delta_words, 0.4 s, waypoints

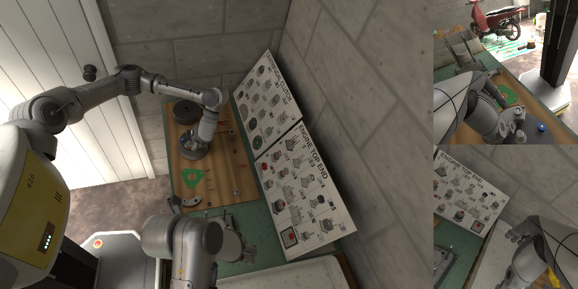R 31 696 169, 0 100 0, 100 0 7, 104, tips 9 -10 133, 25 112 135, 7 113 135, -11 113 131. L -75 939 659, -38 92 10, 3 -9 100, 11, tips 15 -31 134, 17 -70 135, 7 -49 67, -11 -47 60. Base. Camera 1041, 2 82 57, 100 -2 0

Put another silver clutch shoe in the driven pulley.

R tipaway 0 L down 12 tipaway 0 close 11t501474491i504526490m500500500r500500500 B500500500
